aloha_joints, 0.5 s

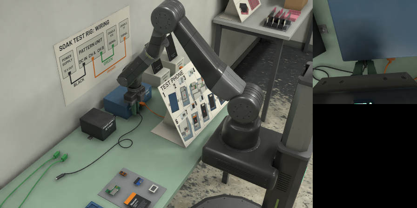R joints -8 54 86 0 39 8, 574 6 42, 0 0 -100, -1 -100 0, 11. Torso joints 505. Base. Camera -215 1075 1074, 43 -68 -60, -85 -53 -1
[-0.138, 0.948, 1.510, 0.005, 0.682, 0.146, 0.10, 0.505, 0.000, 0.000, 0.000]

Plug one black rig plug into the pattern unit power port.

[-0.133, 0.969, 1.456, 0.003, 0.716, 0.143, 0.00, 0.505, 0.000, 0.000, 0.000]
